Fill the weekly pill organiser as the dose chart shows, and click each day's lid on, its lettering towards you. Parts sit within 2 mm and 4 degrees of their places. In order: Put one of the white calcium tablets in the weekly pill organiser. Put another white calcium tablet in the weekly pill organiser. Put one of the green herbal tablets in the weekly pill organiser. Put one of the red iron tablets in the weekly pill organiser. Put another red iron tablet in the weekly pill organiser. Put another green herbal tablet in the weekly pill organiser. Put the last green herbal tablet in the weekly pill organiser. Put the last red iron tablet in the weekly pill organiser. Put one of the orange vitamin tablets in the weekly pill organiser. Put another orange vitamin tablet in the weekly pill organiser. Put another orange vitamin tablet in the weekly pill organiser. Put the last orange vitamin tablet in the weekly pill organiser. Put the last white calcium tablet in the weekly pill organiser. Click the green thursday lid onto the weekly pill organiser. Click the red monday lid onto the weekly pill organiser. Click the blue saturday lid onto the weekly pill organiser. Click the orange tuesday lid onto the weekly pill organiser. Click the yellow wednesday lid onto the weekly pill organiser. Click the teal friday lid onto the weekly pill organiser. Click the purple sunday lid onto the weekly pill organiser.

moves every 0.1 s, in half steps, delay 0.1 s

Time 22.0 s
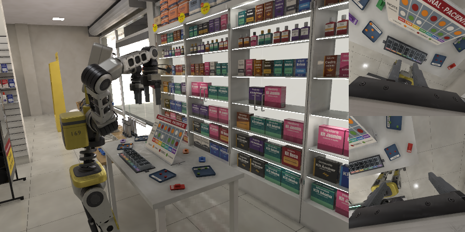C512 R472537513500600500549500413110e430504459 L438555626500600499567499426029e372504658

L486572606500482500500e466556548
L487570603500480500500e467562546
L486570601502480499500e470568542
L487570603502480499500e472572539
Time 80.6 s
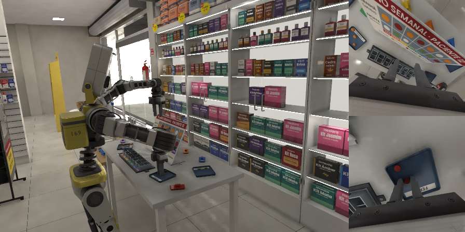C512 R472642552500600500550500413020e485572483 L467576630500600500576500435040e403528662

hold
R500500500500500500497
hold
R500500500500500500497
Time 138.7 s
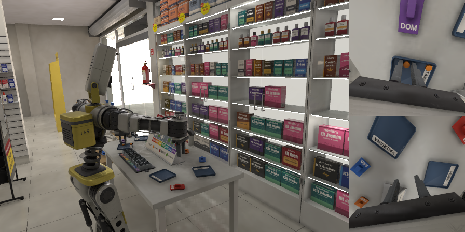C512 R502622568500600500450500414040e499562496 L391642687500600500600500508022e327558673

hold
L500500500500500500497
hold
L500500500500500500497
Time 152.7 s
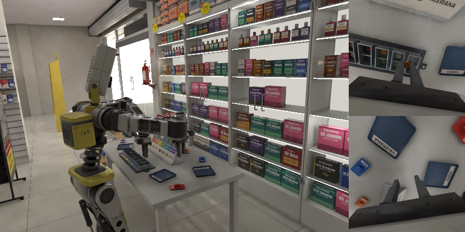C512 R502622568500600500450500414040e499563496 L449629582499600500550500413016e413555645

L506538490
L502522499
L501510502
hold
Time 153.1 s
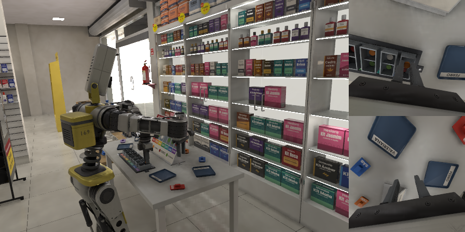C512 R502622568500600500450500414040e499563496 L450636580500600500550500413016e416560640

hold
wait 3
L502502499
hold
L500500500500500500534
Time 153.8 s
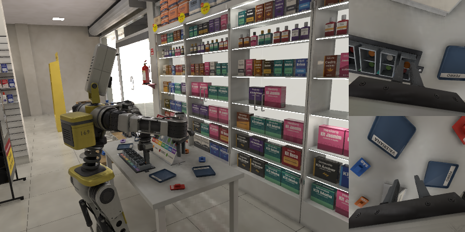C512 R502622568500600500450500414040e499563496 L450636580500600500550500413016e416560640

hold
hold
hold
L500498500
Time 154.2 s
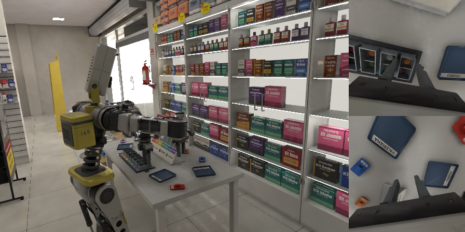C512 R502622568500600500450500414040e499563496 L450636580500600500550500413050e416560640

L500480500
L500462500
L501470502
hold
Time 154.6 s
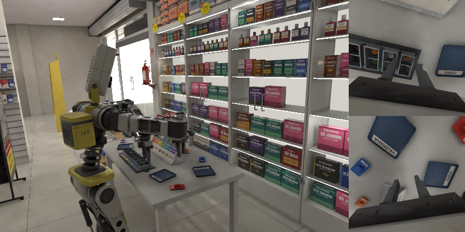C512 R502622568500600500450500414040e499563496 L450631580500600500550500413050e416558641

L500500500
hold
hold
L493500526500498500479
L486500556500496500500
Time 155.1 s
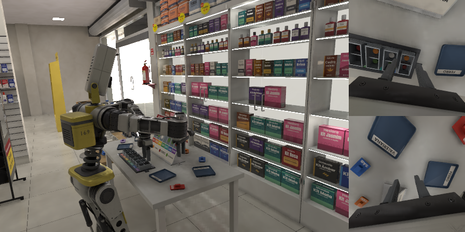C512 R502622568500600500450500414040e499563496 L450631580500600500550500413050e416558641

L478498590500494500500
L473496610500490500500
L472496622500488500500
L469498625500488500500
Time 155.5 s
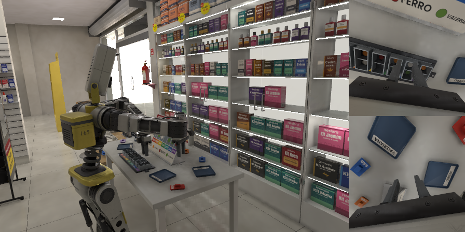C512 R502622568500600500450500414040e499563496 L446630601500600500555500416029e406556654

L469498625500486500500
L468498624501486502500
L468496624501486502500e413486544
L468496624500484500500
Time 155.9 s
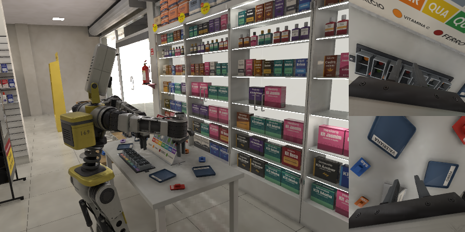C512 R502622568500600500450500414040e499563496 L439630627500600500563500422029e387554669

L469498625500484500500
L469498625501484502500
L469496625503484501500
L471496624502484499500
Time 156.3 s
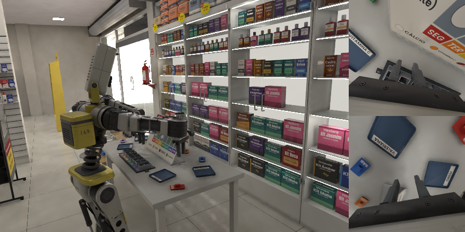C512 R502622568500600500450500414040e499562496 L432629654500600499572500430029e368553675

L469498625500484500500
L469498625501484502500
L468496624501484502500e471498501
L470496623502486499500e485498501
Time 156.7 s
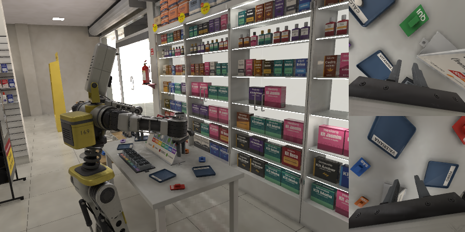C512 R502622568500600500450500414040e499562496 L426628681500600499579500439029e357554677

L471496624502488499500
L468498624500488500500
L470504623500488500500
L473512615503490501500
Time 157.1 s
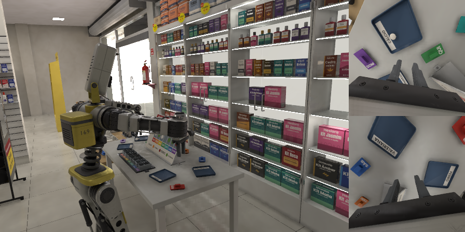C512 R502621568500600500450500414040e499562496 L419628708500600499585499447029e356555677

L481522581
L489530546
L496526520
L501518506
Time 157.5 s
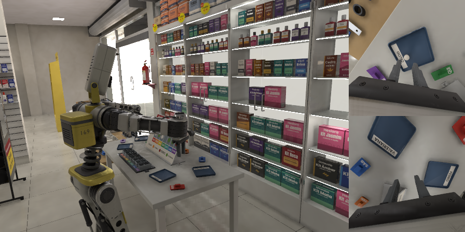C512 R502622568500600500450500414040e499562496 L415633723500600500587500450029e363560676

hold
hold
L500500500
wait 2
L500518500
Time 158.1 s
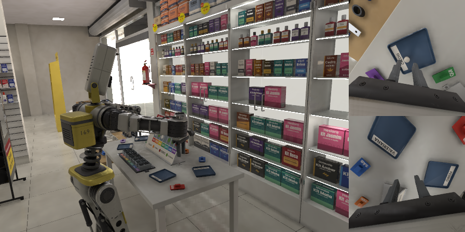C512 R502622568500600500450500414040e499562496 L416634724500600500587500450029e364562676

L501536502
L501538502
L500526500
L500516500
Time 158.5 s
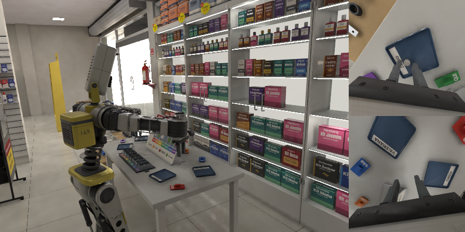C512 R502622568500600500450500414040e499562496 L416640724500600500587500450029e366565675

L500510500
hold
hold
L500500500500500500497
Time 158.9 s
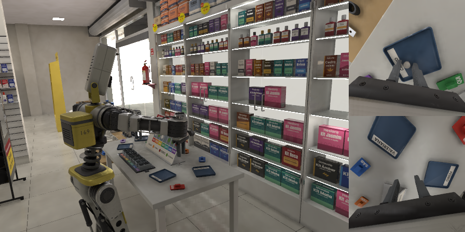C512 R502622568500600500450500414040e499562496 L416642724500600500587500450029e367566675

hold
L500500500498500501497
hold
L500500500500500500497
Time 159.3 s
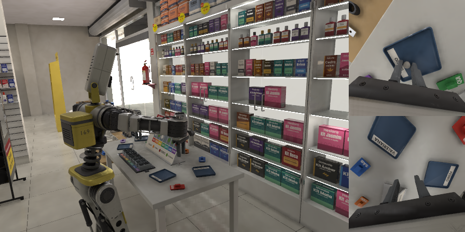C512 R502622568500600500450500414040e499562496 L416642724500600500587500450023e367566675

hold
L500500500500500500497
L500500500
L500500500500500500497
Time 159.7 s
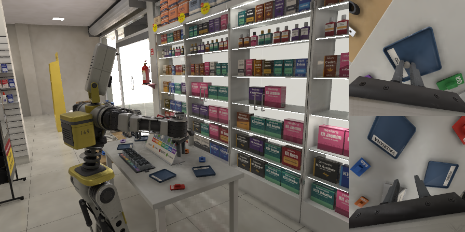C512 R502622568500600500450500414040e499562496 L416642724500600500587500450018e367566675

hold
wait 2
L500472500
L499444494
L495434464500504500500
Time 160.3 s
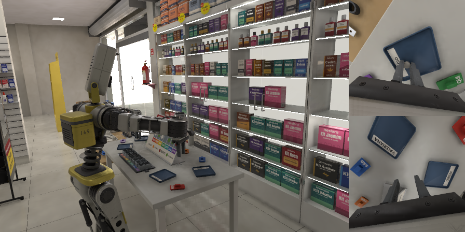C512 R502622568500600500450500414040e499562496 L416640724500600500587500450017e367565675

L493440434500510500500
L489454407500516500500
L487476386499520498500e428468500
L484492371497524499500
